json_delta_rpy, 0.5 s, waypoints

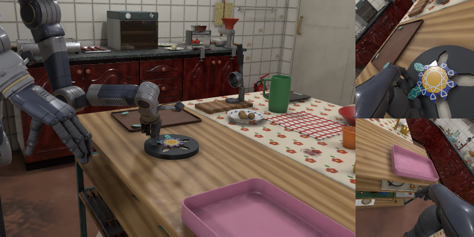R 352 -346 211, 0 0 -100, 100 0 0, 96, tips 15 -12 123, 21 106 124, 4 106 125, -13 107 122, -28 104 102. L 470 195 14, 0 0 -100, 3 -100 0, 16, tips 17 -26 106, 18 -68 107, 7 -44 65, -10 -42 57, -21 -41 52. Base. Camera 635 -970 497, -7 95 -31, 100 8 2

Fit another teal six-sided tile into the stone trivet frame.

{"right": {"rotation": {"roll": 0.0, "pitch": -0.1, "yaw": 0.0}}, "left": {"position": {"x": 0.0, "y": 0.0, "z": 11.7}, "grip": 0.19, "thumb": {"thumb_x": -1.0, "thumb_y": 2.0, "thumb_z": 1.0}, "index": {"index_x": -1.0, "index_y": -2.0, "index_z": 0.0}, "middle": {"middle_x": 0.0, "middle_y": 0.7, "middle_z": 8.2}, "ring": {"ring_x": 0.2, "ring_y": 0.7, "ring_z": 7.4}, "little": {"little_x": -0.1, "little_y": 1.5, "little_z": 6.4}}, "base": {"forward": -0.2, "left": 0.0, "turn_left": 0.0}}
